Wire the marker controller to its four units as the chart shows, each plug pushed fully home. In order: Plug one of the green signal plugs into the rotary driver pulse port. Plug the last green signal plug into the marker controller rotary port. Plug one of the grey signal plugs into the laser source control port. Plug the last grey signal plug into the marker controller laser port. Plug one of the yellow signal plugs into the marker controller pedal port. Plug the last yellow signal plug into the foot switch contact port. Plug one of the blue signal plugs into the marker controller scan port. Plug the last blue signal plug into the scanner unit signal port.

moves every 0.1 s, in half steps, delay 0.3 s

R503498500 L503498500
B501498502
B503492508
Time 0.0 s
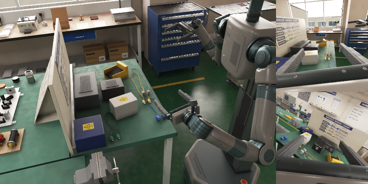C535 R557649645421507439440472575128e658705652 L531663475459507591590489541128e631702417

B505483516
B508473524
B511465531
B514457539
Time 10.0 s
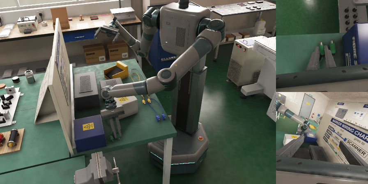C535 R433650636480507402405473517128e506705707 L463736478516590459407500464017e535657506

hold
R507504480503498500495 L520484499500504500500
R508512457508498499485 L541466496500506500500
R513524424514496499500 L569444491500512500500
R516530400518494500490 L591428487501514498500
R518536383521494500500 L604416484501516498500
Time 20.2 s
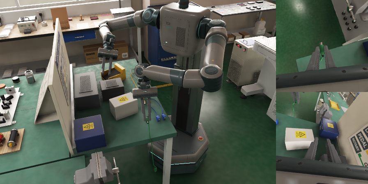C535 R443676557495553416404474489029e431646698 L506700473505590457401500489016e580634468

hold
hold
hold
hold
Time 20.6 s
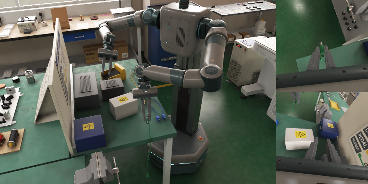C535 R443676557495553416404474489029e431646698 L506700473505590457401500489016e580634468

hold
hold
hold
hold
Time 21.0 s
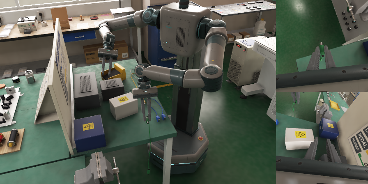C535 R443676557495553416404474489029e431646698 L506700473505590457401500489016e580634468

hold
hold
hold
hold
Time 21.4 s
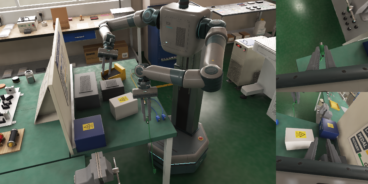C535 R443676557495553416404474489029e431646698 L506700473505590457401500489016e580634468

hold
hold
hold
hold
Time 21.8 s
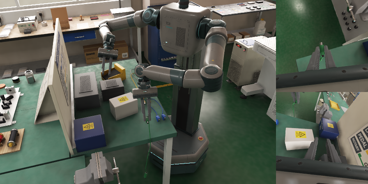C535 R443676557495553416404474489029e431646698 L506700473505590457401500489016e580634468

hold
hold
hold
hold
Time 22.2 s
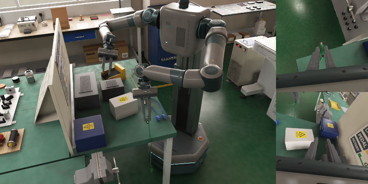C535 R443676557495553416404474489029e431646698 L506700473505590457401500489016e580634468

hold
hold
hold
hold
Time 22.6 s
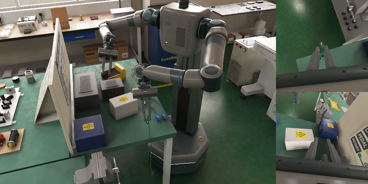C535 R443676557495553416404474489029e431646698 L506700473505590457401500489016e580634468

hold
hold
hold
hold
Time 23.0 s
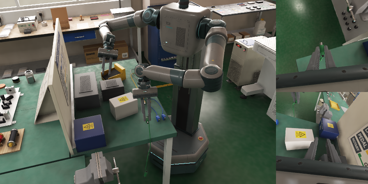C535 R443676557495553416404474489029e431646698 L506700473505590457401500489016e580634468

hold
hold
hold
hold
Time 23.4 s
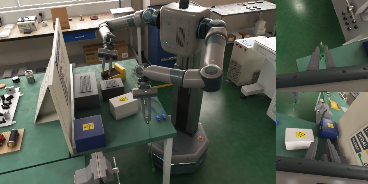C535 R443676557495553416404474489029e431646698 L506700473505590457401500489016e580634468

hold
hold
hold
hold
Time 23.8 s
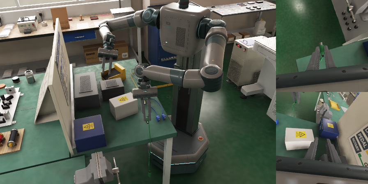C535 R443676557495553416404474489029e431646698 L506700473505590457401500489016e580634468

hold
hold
hold
hold
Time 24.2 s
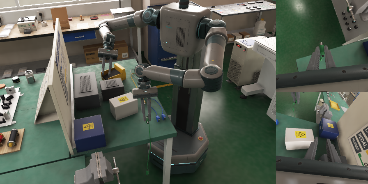C535 R443676557495553416404474489029e431646698 L506700473505590457401500489016e580634468

hold
hold
hold
hold
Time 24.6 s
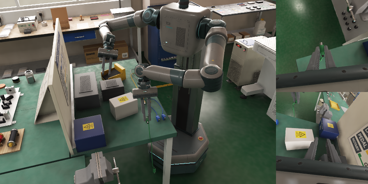C535 R443676557495553416404474489029e431646698 L506700473505590457401500489016e580634468

hold
hold
hold
hold
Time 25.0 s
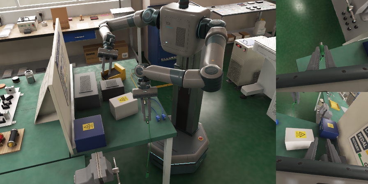C535 R443676557495553416404474489029e431646698 L506700473505590457401500489016e580634468

hold
hold
hold
hold
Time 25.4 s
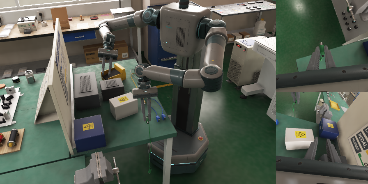C535 R443676557495553416404474489029e431646698 L506700473505590457401500489016e580634468

hold
hold
hold
hold
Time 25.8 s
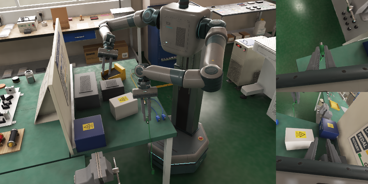C535 R443676557495553416404474489029e431646698 L506700473505590457401500489016e580634468

hold
hold
hold
hold
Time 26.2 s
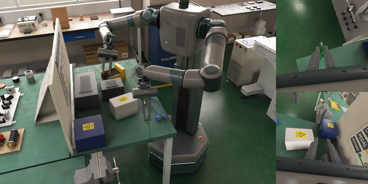C535 R443676557495553416404474489029e431646698 L506700473505590457401500489016e580634468

hold
hold
hold
hold
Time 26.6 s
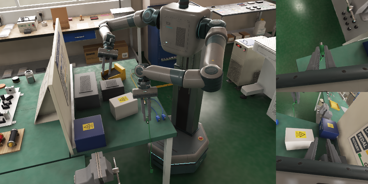C535 R443676557495553416404474489029e431646698 L506700473505590457401500489016e580634468

hold
hold
hold
hold
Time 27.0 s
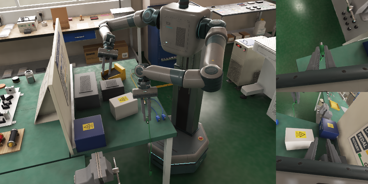C535 R443676557495553416404474489029e431646698 L506700473505590457401500489016e580634468

hold
hold
hold
hold
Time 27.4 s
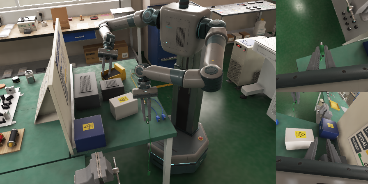C535 R443676557495553416404474489029e431646698 L506700473505590457401500489016e580634468

hold
hold
hold
hold
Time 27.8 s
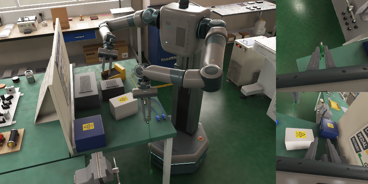C535 R443676557495553416404474489029e431646698 L506700473505590457401500489016e580634468

hold
hold
hold
hold
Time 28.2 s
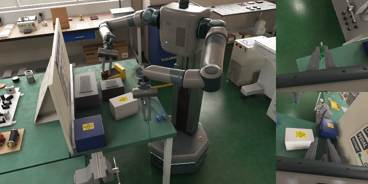C535 R443676557495553416404474489029e431646698 L506700473505590457401500489016e580634468

hold
hold
hold
hold
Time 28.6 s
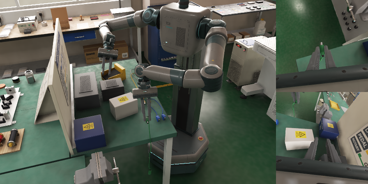C535 R443676557495553416404474489029e431646698 L506700473505590457401500489016e580634468

hold
hold
hold
hold
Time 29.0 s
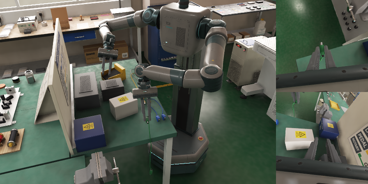C535 R443676557495553416404474489029e431646698 L506700473505590457401500489016e580634468

hold
hold
hold
hold
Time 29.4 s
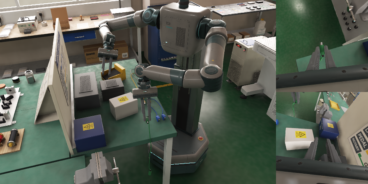C535 R443676557495553416404474489029e431646698 L506700473505590457401500489016e580634468

hold
hold
hold
hold
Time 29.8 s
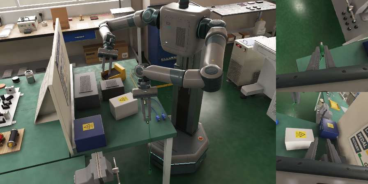C535 R443676557495553416404474489029e431646698 L506700473505590457401500489016e580634468

hold
hold
hold
hold
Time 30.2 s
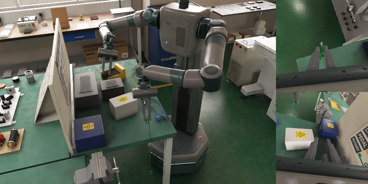C535 R443676557495553416404474489029e431646698 L506700473505590457401500489016e580634468

hold
hold
hold
R502500504501502498505 L503496500500502500500
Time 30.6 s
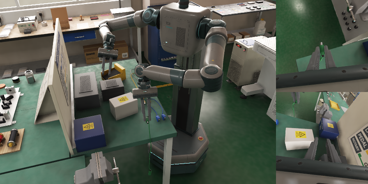C535 R443676557495553416404474489029e431646698 L506700473505590457401500489016e580634468

R496506517507508495500 L504480490497508500500
R488516535514516491510 L503458479496516502500
R482524554520524486500 L503432466494528500500
R479528564524530481510 L503412457493536502500
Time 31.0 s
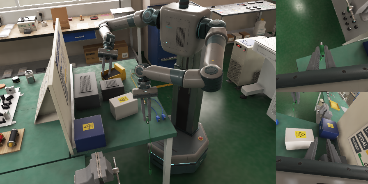C535 R443676557495553416404474489029e431646698 L506700473505590457401500489016e580634468

R476530570527532481500 L501400453492540501500
R474532570528532480510 L500394455490540502500
R475532571528532480500 L496390462489538504500
R475532571528534480510e500486506 L495388472488536505500e543436490
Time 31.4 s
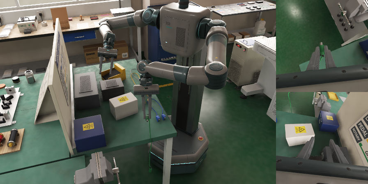C535 R440680565490562422402482498054e432642701 L506691468499589454400500502016e585628466

R477530572528534480500e498478506 L493386483489534506500e538438490
R477530572528532480510 L491386492489534506500e535438496
R477530572528532480500 L490386494489532506500
R479532572528532480510 L488384495489532506500
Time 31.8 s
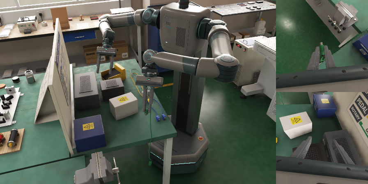C535 R436685575486573434401492512074e433637704 L505676462488586451403499522016e593617464

R479532572528532480500 L488384495489530506500
R479530572530532481510 L490384496489530509500
R479528572530532481500 L489384498489530509500
R481528574528532480504 L491386498489530509500e530452505
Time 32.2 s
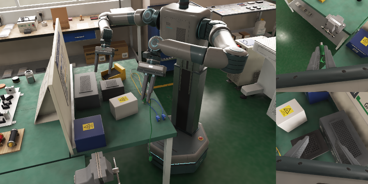C535 R431691588484586451405501533094e433633705 L503655460474582449410498543016e599607463

R481528574527534481500 L490384496489530506500
R481528574527534481500 L490384499488530508500
R484528573528532480500 L490384499488530508500
R482528572528532480500 L490390499491530508500
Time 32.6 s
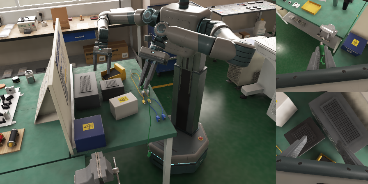C535 R427697600487594469414505550108e433632706 L501636459461577449419498558016e605600464

R482526572528532480500 L493406499492526506500
R484526571527532481500 L496428499493520505500
R486522565526528483500 L500456500
R490518555522524487500
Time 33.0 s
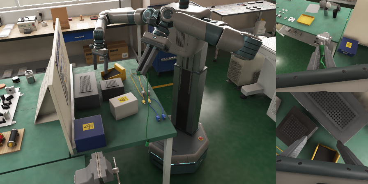C535 R424702612495599486425505566108e433631707 L498616459450572452430499572016e609593465

R494510534515516492500 L502492501499502502500
R498504517 L503498500
hold
hold
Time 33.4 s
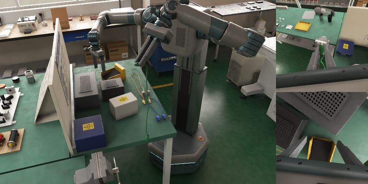C535 R421706623504600501438502579108e433632706 L497607459445570455437500578016e611590465

hold
hold
hold
hold
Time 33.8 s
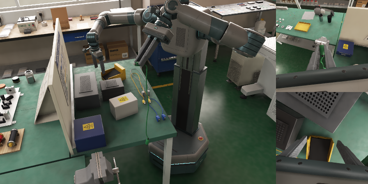C535 R420707625506600504441500581108e433632706 L497607459444569455437500578016e611590465

R505496504 L503500503
L502500504
hold
hold
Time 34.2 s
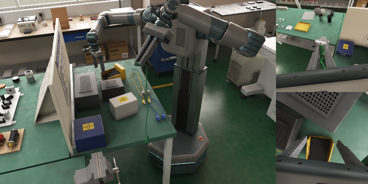C535 R420707625506600504441500581108e433632706 L497607459444570455437500578016e611590465

hold
hold
hold
hold
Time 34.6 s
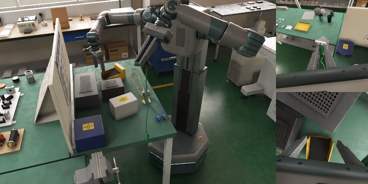C535 R420707626506600504441500581108e433632706 L497607459444570455437500578016e611590465

L504498501
hold
hold
hold
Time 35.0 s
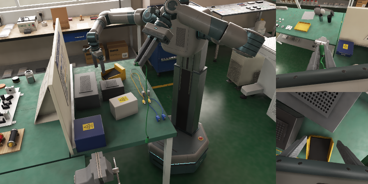C535 R420707626506600504441500581108e433632706 L497608459444570455437500578016e611590465

hold
hold
hold
hold
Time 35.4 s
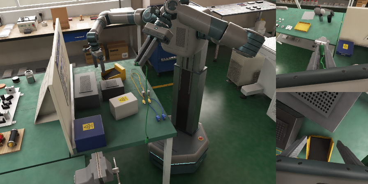C535 R420707626506600504441500581108e433632706 L497608459444570455437500578016e611590465

hold
hold
R509516502 L492486509
R513536503 L480472520
